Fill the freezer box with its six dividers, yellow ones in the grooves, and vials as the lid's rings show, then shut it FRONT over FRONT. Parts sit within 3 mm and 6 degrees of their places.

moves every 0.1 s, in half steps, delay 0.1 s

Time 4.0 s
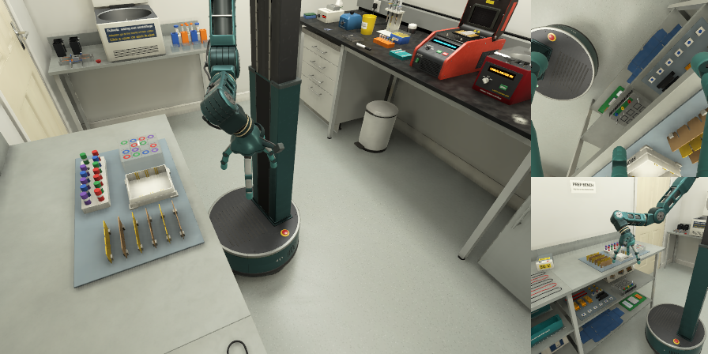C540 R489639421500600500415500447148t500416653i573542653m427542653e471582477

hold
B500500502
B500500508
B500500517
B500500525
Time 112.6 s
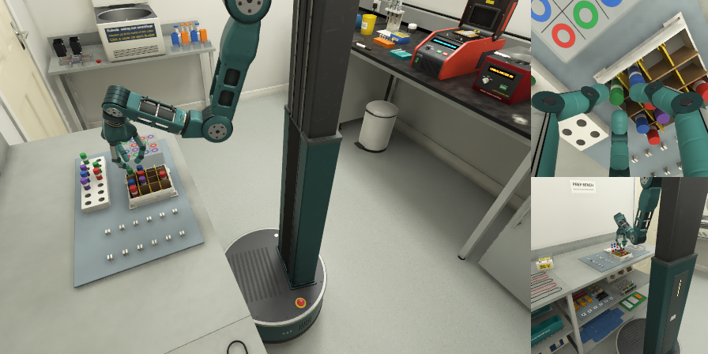C540 R390649449501600500575499434025t500479652i518510652m482510653e465616450

R386500491500476500500
R399500493501480503500
R424502494501484503500
R457516497
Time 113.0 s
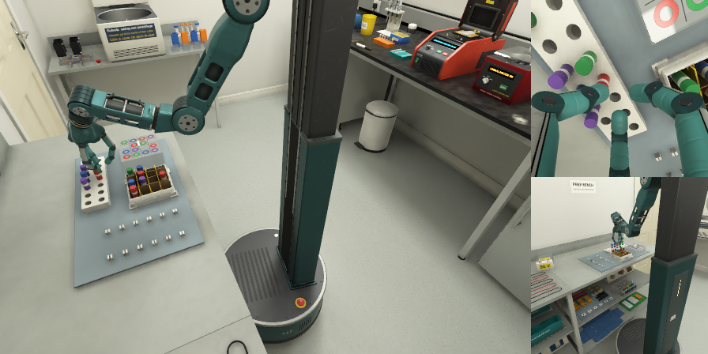C540 R367649448501600500584499446025t500479652i518510652m482510653e446608448

R484528500499496502500
R498530499
R501522498
R500512500
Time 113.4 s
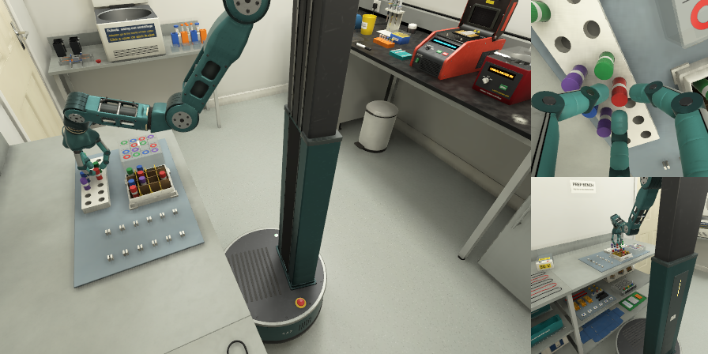C540 R363655447501600500586499449025t500479652i518510652m482510653e443605448

R500504500
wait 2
Rt500502500i498499500m503498500
R500502500t500505500i496498500m505497500
hold
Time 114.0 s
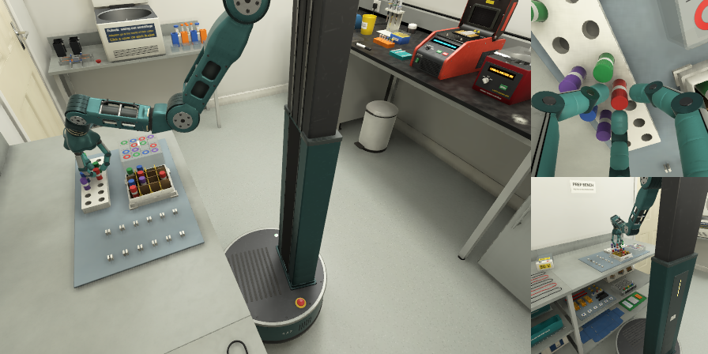C540 R363655447500600500586500449023t500480652i517510652m483510653e443605448

Rt500505500i496498500m505497500
Rt500505500i496498500m505497500
Rt500501500i499499500m502499499
R503500499t500503498i494497497m506496496
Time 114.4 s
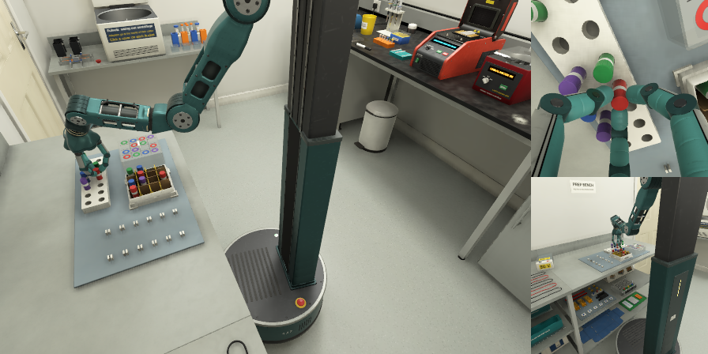C540 R363656447500600500586500449015t500485653i514508653m487508654e443605448

R503498499t500507496i490494494m510494493
R500484500t500509495i489494493m512493493
R500466500t500508496m511494494
R500440500
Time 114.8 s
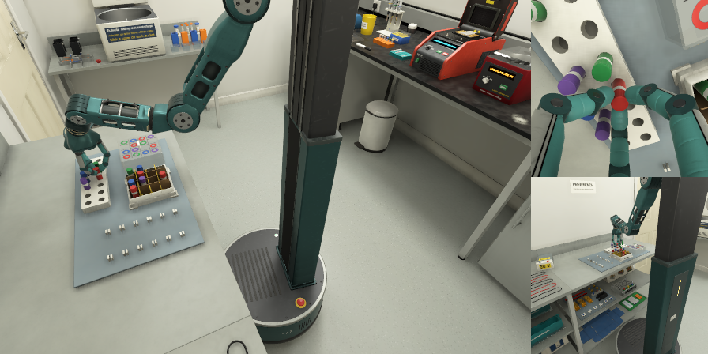C540 R364654447500600500586500449013t500485652i513508652m488507652e443605448

R500422500i490494495
R504434500
R517458503
R550480507500498500500
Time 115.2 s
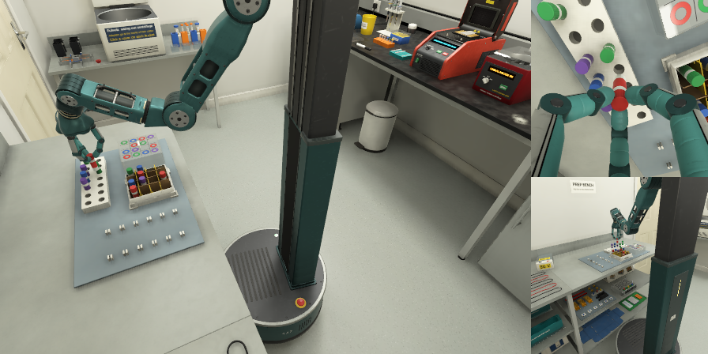C540 R364639447500600500586500449013t500485652i513508652m488507652e441604448

R584494511500494500500
R610502515500492500500
R621502517501492498500
R621506517501494498500
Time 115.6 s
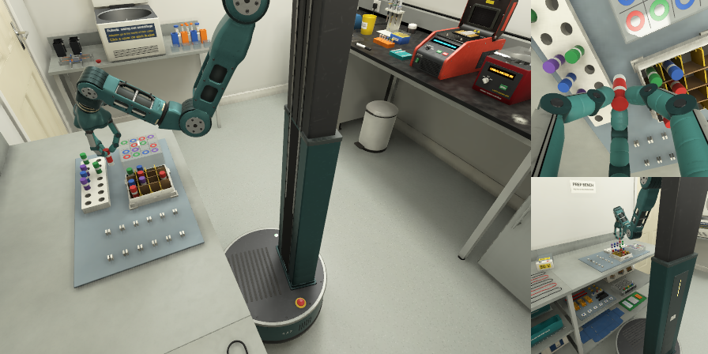C540 R384638450499600500588501453013t500485652i513508652m488507652e459614450

R610508515499494497500
R578508510
R542506504501498498500
R515504502501498498500
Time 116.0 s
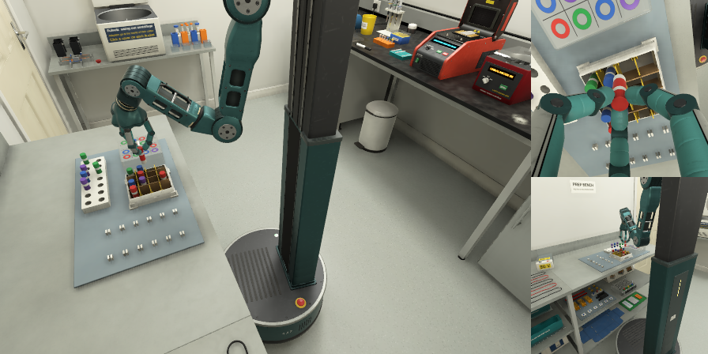C540 R403639453500600500590500456013t500485652i513508652m488507652e473618453

hold
R500500500
hold
R500504500
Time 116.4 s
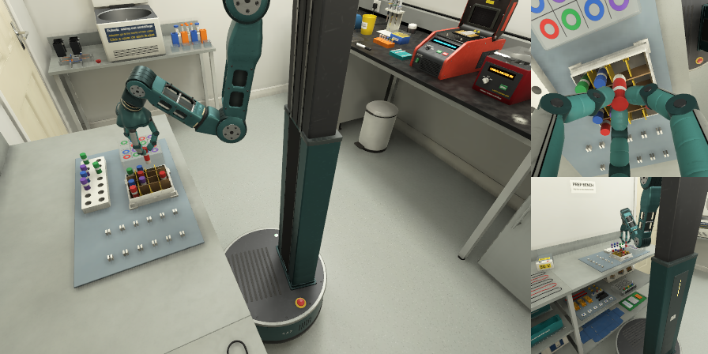C540 R405639453500600500590500457013t500485652i513508652m488507652e475618453

R500532500
R500558500
R500564500
R500558500
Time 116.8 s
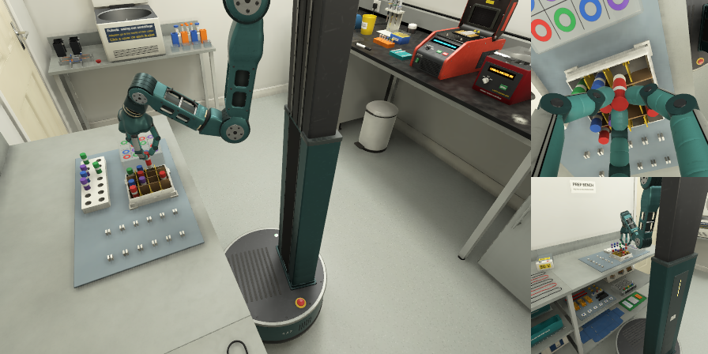C540 R405646453501600500590500457013t500485652i513508652m488507652e478619453

R500540500
R500522500
R500510500
hold
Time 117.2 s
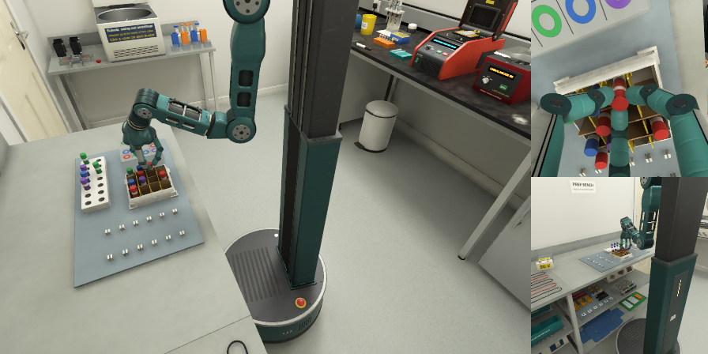C540 R405655453501600500590500457013t500485652i513508652m488507652e482619454

hold
R500500500500498500500t500506497i492495496m508496496
R500500500500496500500t500502499i497498499m503499499
Rt500499500i501500500m499500500
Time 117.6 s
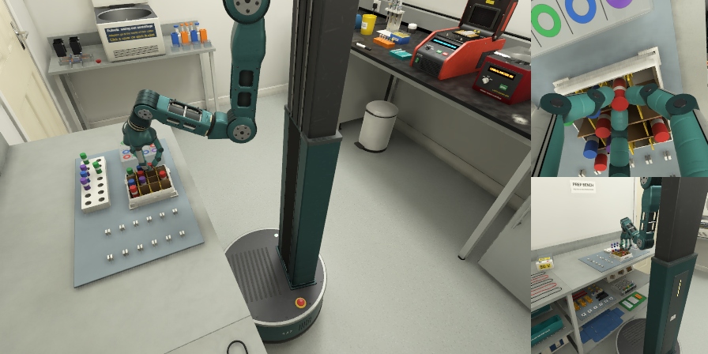C540 R405655453500600500591500458014t500485652i514508652m487507652e483619454

Rt500499500i501501500m499501500
Rt500498500i502501500m499501500
Rt500498500i502501500m498501500
Rt500497500i503502500m497502500
R500498500i502501500m496502500
R500486500t500498500
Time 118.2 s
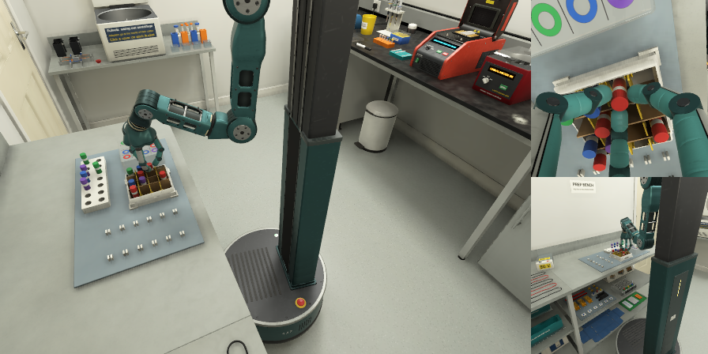C540 R405655453500600500591500458020t500481652i516510652m485509653e483619454

R498472499
R493468500t500499500i501500500
R483474501
R452486501
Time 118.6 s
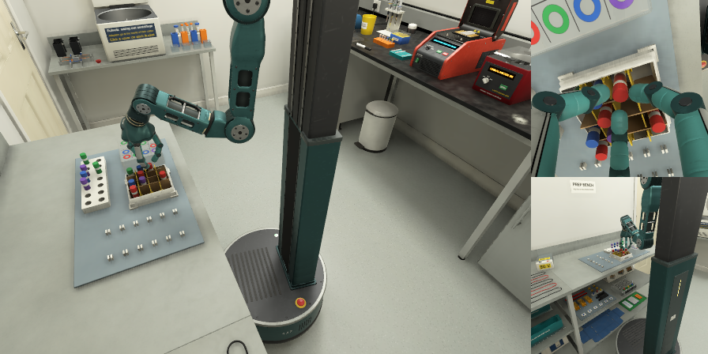C540 R404651453500600500591500458025t500480652i518510652m482510653e480619454

R418494504
R395500507500502500500
R385500508
R382500506
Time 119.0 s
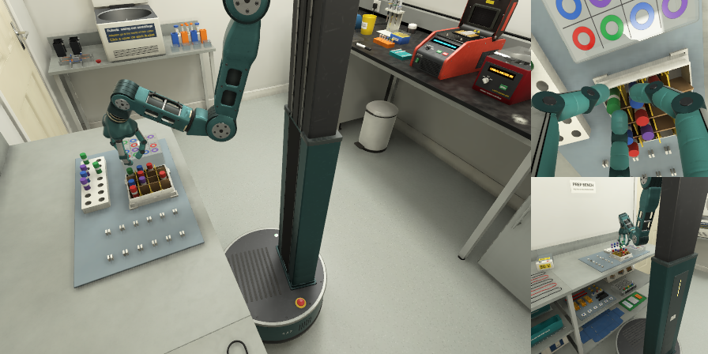C540 R389649454501600500591499458025t500479652i518510652m482510653e465616452

R386500506499502502500
R405500506
R430502504
R461516502
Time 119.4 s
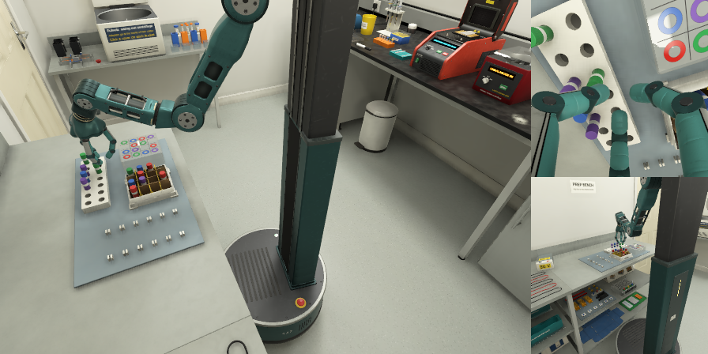C540 R363649455501600500590499457025t500479652i518510652m482510653e441605452

R486530501
R500530500
R502520501
R500510500
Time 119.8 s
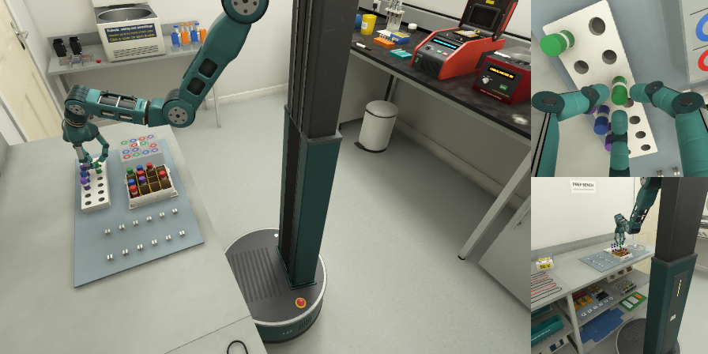C540 R360654455501600500590499457025t500479652i518510652m482510653e441604452

hold
hold
hold
R501502498t500502500i498499500m503498500
Rt500504500i496498500m505497500
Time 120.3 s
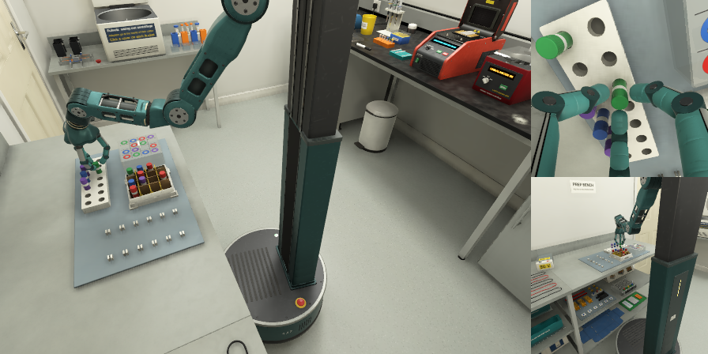C540 R360655455500600500590500457025t500479652i518510652m482510653e441604452

Rt500504500
Rt500504500i496498500m505497499
Rt500504500i496498500m505497499
Rt500501500i499499500m501499500
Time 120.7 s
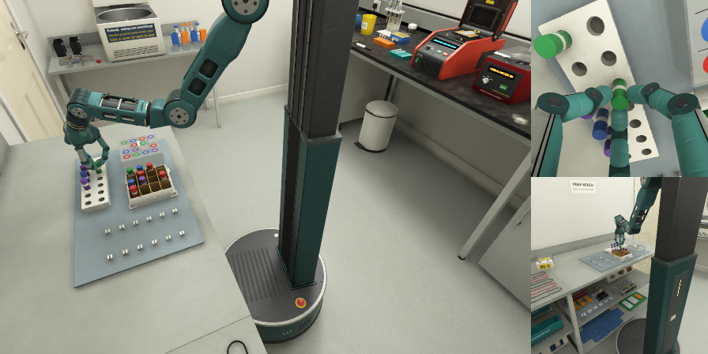C540 R360656455500600500590500457016t500484653i514508653m487507653e441604452

Rt500503498i495497497m505497497
R502498501t500506496i491495494m509495494
R500486500t500508496i489494494m511493494
R500468500
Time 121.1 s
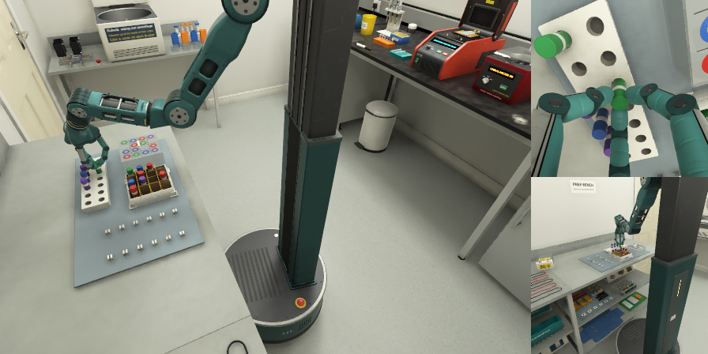C540 R360654455500600500590500457013t500484652i513508652m488507652e441604452

R500440500
R500422500
R504432498
R514456492
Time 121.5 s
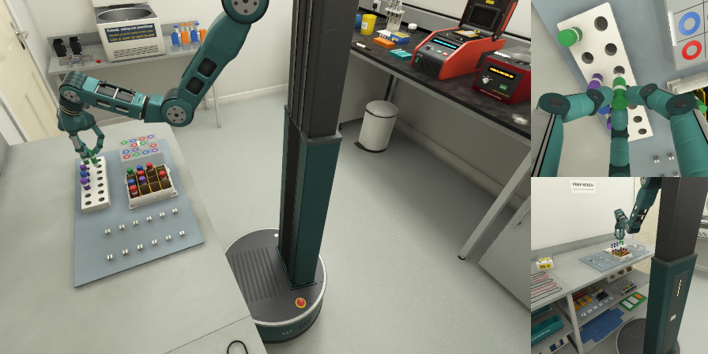C540 R360640455500600500590500457013t500484652i513508652m488507652e439603452

R542480477
R572494459
R594500445
R605502440
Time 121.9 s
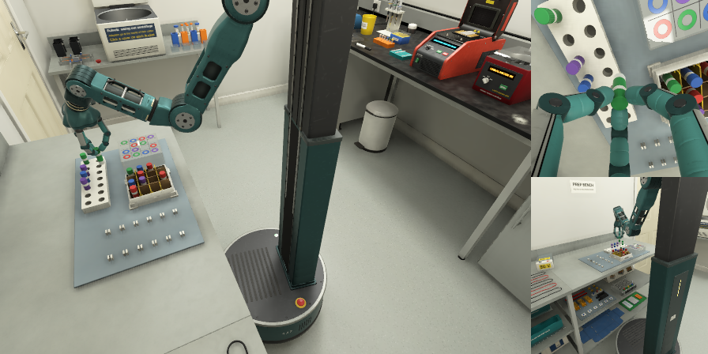C540 R371638449500600500590500457013t500484652i513508652m488507652e445607450

R608502437
R608504437
R604506441
R595508448
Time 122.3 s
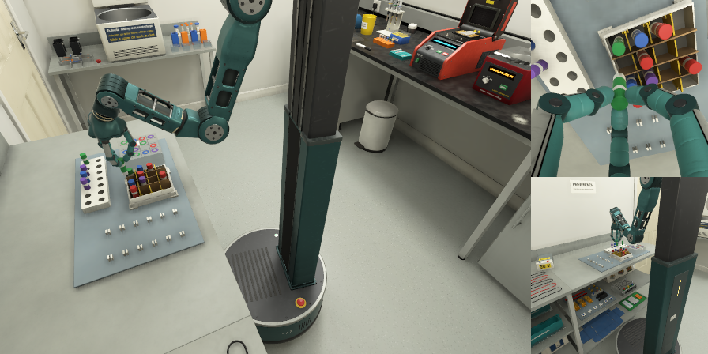C540 R397638434499600500590501457013t500485652i513508652m488507652e466616446

R568508462
R538506476
R515502490
hold
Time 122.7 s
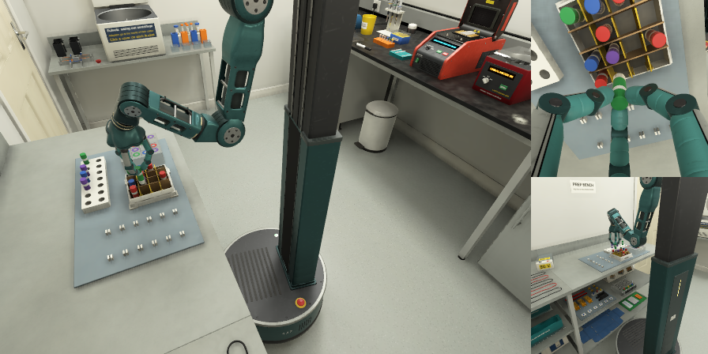C540 R408639428500600500590500457013t500485652i513508652m488507652e473617446

hold
hold
R501526498
R499554497498500499500
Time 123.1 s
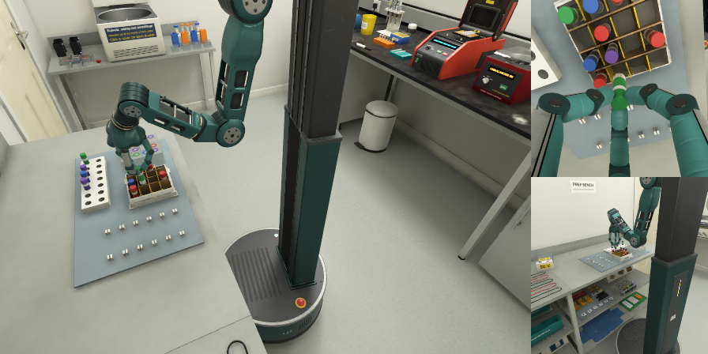C540 R407640428500600500590500457013t500485652i513508652m488507652e473617446

R498564499
R500560500
R500542500
R500526500
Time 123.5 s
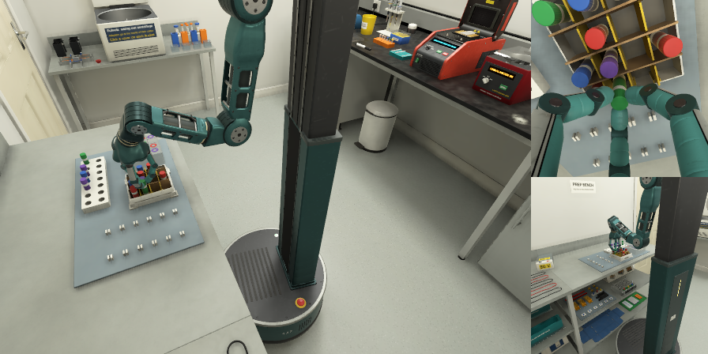C540 R408654428501600499590499457013t500485652i513508652m488507652e478618449

R500512500
Ri491493495
Ri491493495m509494495
Ri491493495m509494495
Rt500506497i493495496m507495496
R500500500500498500500t500502499i498498499m503498499
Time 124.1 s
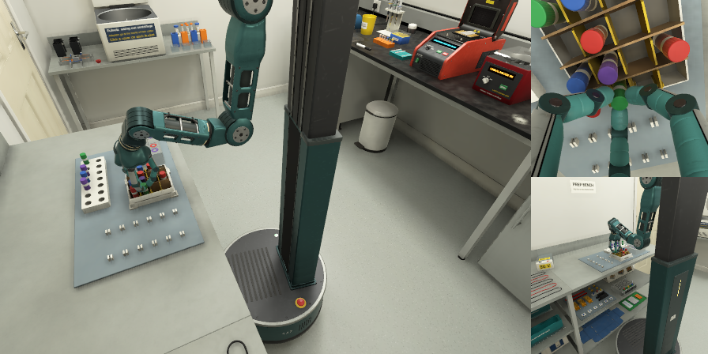C540 R408655428501600499590499457013t500485652i513508652m488507652e479618449

R500500500500496500500t500499500i501500500m499500500
Rt500499500i501501500m499501500
Rt500498500i501501500m498501500
Rt500498500i502501500m498501500
Rt500497500i503501500m497501500
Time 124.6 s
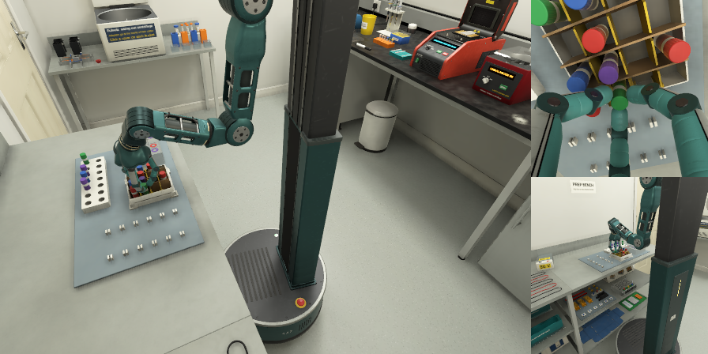C540 R407655428501600499591499458018t500482652i515509652m486508653e479619450

Rt500498500m496502500
R500496500
R500484500t500499500
R497472501
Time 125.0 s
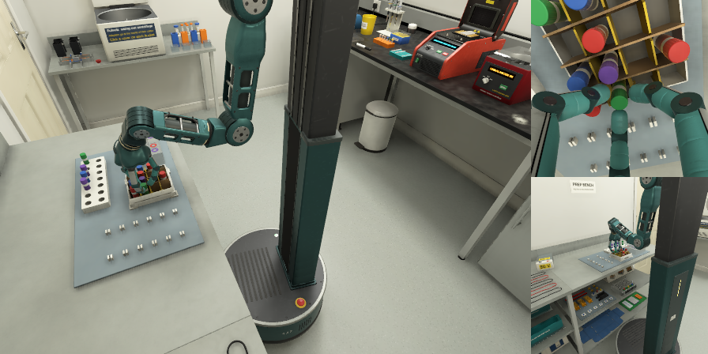C540 R408654428501600499591499458024t500480652i518510652m482510653e478618449

R490470501i501500500
R477476503
R446488507
R413496513502502501500
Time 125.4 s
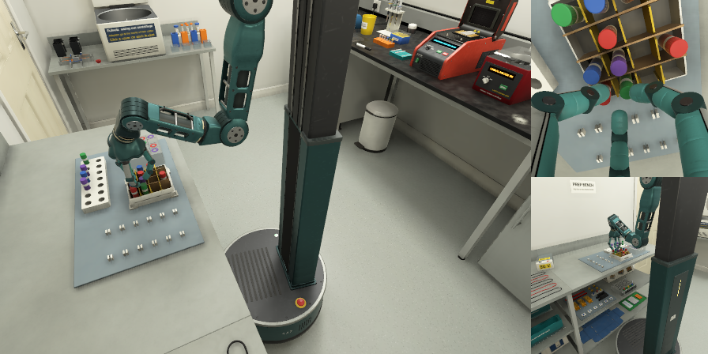C540 R404649428501600499591499458025t500479652i518510652m482510653e475618448

R387500516
R379500518
R379500518
R382498517
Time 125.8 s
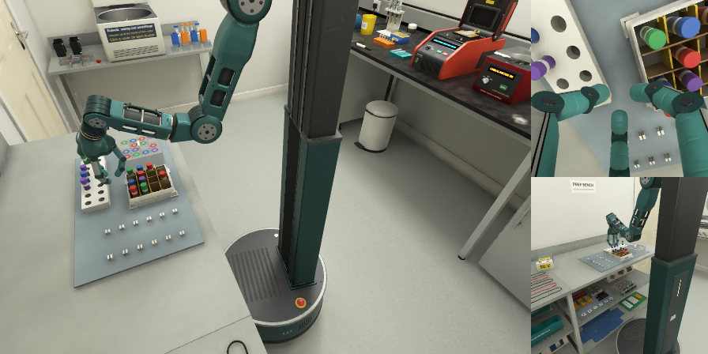C540 R376649432501600500590499457025t500479652i518511652m482510653e452610444

R397498515501502503500
R421502511
R455516505
R483530501
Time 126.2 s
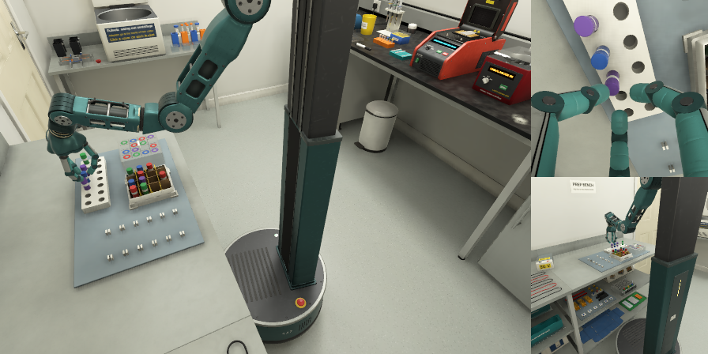C540 R359649435501600500590499456025t500479652i518511652m482510653e439602443

R498530499
R503522499
R503512499
R500506500
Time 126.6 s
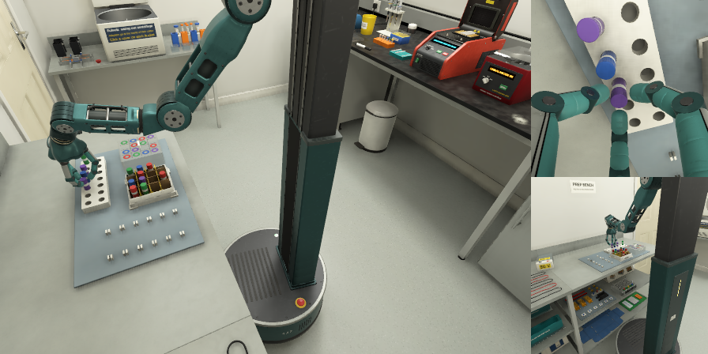C540 R359655435500600500590500456025t500479652i518511652m482510653e438601443

hold
hold
Rt500502500i498499500m503498500
R500500500t500504500i496498500m505497500
hold
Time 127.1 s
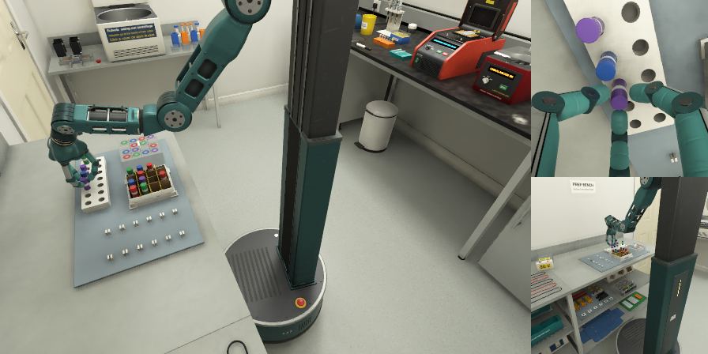C540 R358656435500600500590500457021t500481652i517510652m484509653e438601443

Rt500504500i496498500m505497499
Rt500504500i496498500m505497499
Rt500499500i498499500m501500500
Rt500502499i496498498m504498498
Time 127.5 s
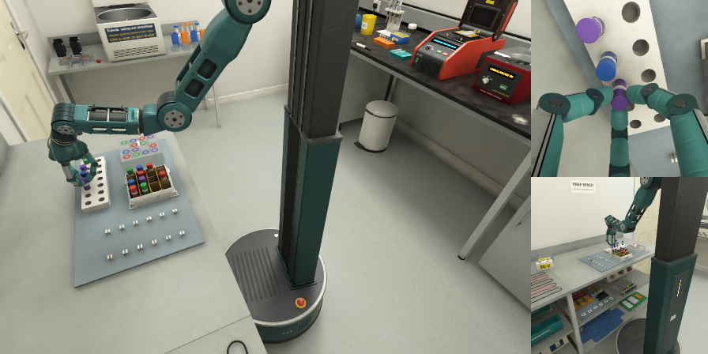C540 R358656435500600500590500457016t500483653i514508653m487507653e438601443

R500498500t500506497i492495495m508495495
R500488500t500507497i491495495m510494495
R500472500t500505497i494496496m507496496
R500448500t500505498
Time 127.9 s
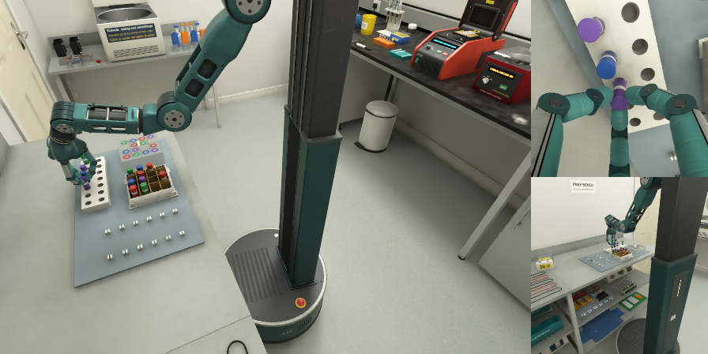C540 R358653435500600500590500457014t500484652i513508652m488507652e438601443

R500430500i494496497
R502434501
R508448502t500506497i493495496m508495496
R526470511
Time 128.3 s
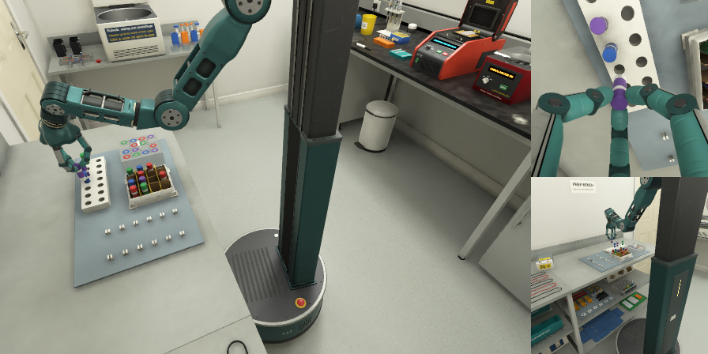C540 R359640435499600500590500457014t500484652i513508652m488507652e437600442

R550490521
R577500531t500506497i492495496m509495495
R597500538t500507497i491494496m510494495
R606500541
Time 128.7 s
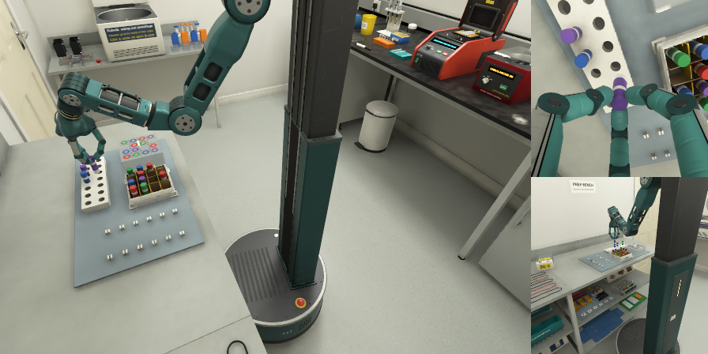C540 R372638440499600500590501457014t500484652i513508652m488507652e445606445

R606502541i491494495
R606504541i491494495
R605504543
R600506540
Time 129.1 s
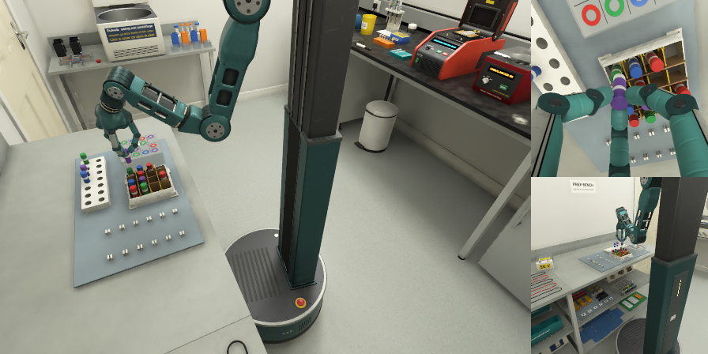C540 R395638449499600500590501457013t500484652i513508652m488507652e464615450

R589508535
R561506523
R532504513
R511502505
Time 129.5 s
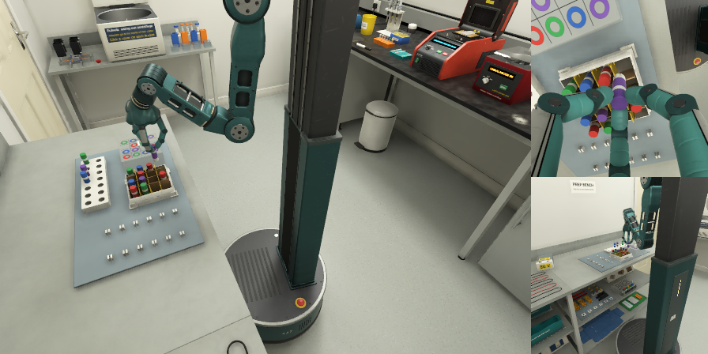C540 R412639456499600500590501456013t500484652i513508652m488507652e482619454

hold
R498500499501500498500
R500500500
R500504500
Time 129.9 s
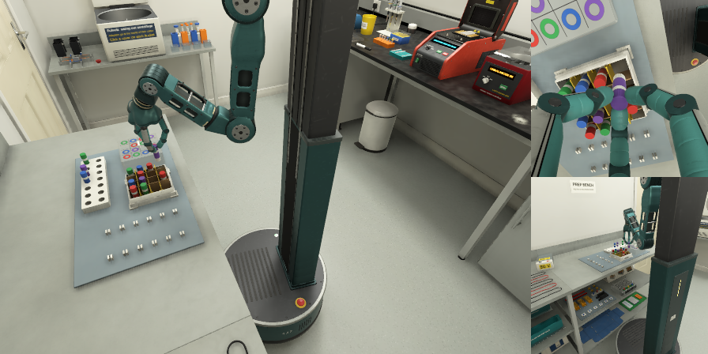C540 R412639456500600500590500457013t500484652i513508652m488507652e482619454

R500528500
R501554498i491494495m509493495
R501564498i491494495m509493495
R501560498i491494495m509493495
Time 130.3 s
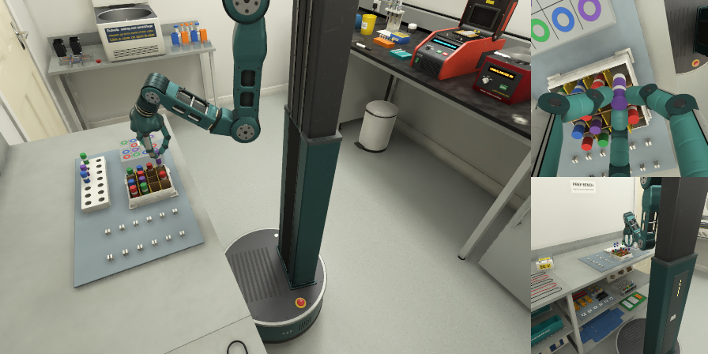C540 R412647456501600500590500456013t500484652i513508652m488507652e485619455

R500544500i491494495m509493495
R500526500i491494495m509493495
Ri491494495m509493495
R500502500i491493495m509493495
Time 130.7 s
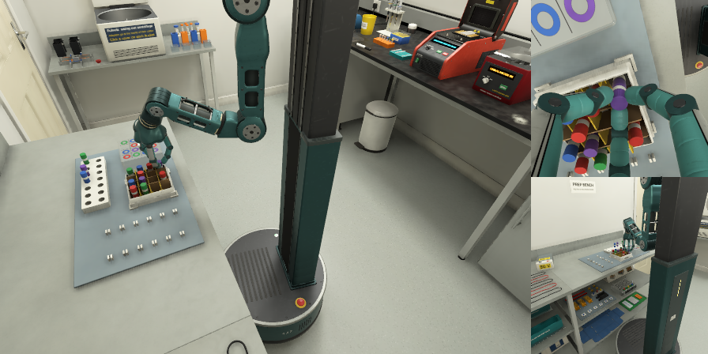C540 R412655456500600500590500457013t500484652i513508652m488507652e490619455

Ri491493495m509493495
Ri491493495m509493495
Rt500506498i494495497m507495496
R500500500500498500500t500502499i498498499m502498499
R500500500500496500500t500499500i501500500m499500500
Rt500499500m499501500
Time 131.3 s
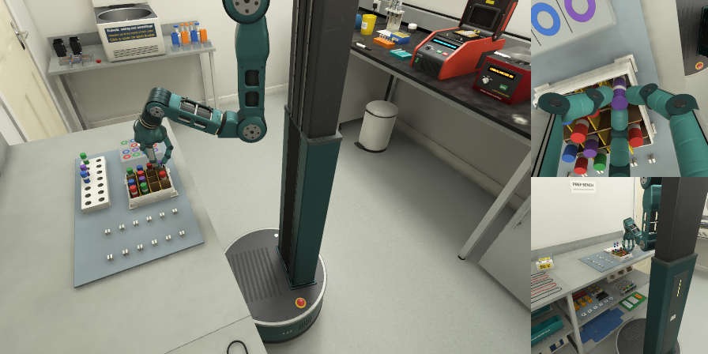C540 R412655456500600500591500457015t500484652i514508652m488507652e490619455

Rt500498500i501501500m498501500
Rt500498500i502501500m498501500
Rt500497500i503502500m498501500
Rt500498500m496502500
R500498500
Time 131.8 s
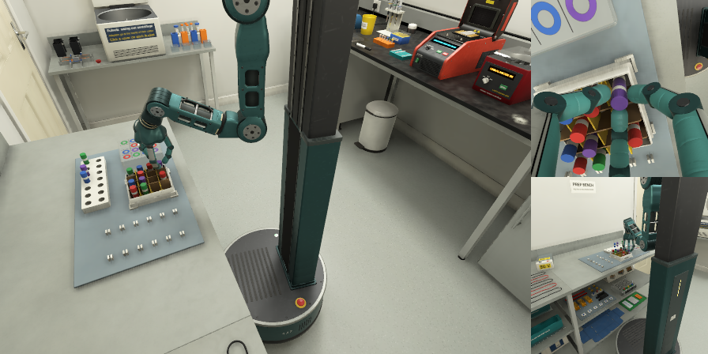C540 R412655456500600500591500458021t500480652i516510652m485509652e490619455

R500486500i501501500
R498474499t500499500
R493470500
R484474504
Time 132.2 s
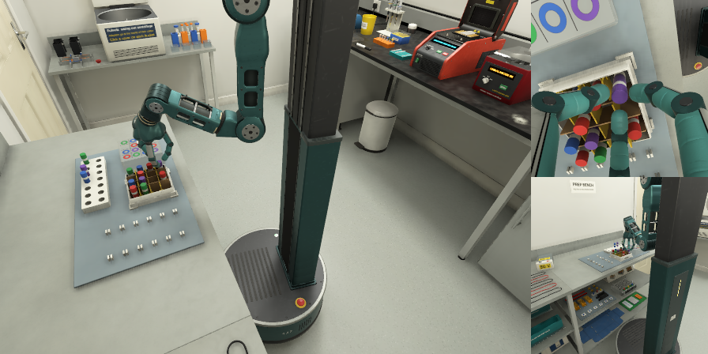C540 R412651456500600500591500458025t500479652i518510652m482510652e488619455

R455484508
R423494514
R400500519
R388500519500502500500
